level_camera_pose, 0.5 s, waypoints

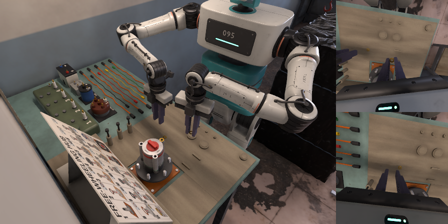R -38 703 710, 0 100 0, 69 0 -72, 26. L 95 642 581, 1 100 0, 87 0 -49, 16. Base. Camera 1602, 1 68 73, 100 -1 0
R491676427500600500569500428026 L524661395501600500587500451016 B500500500

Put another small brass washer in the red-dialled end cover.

R491676427500600500569500427026 L502648375500600500599500512012 B499500500
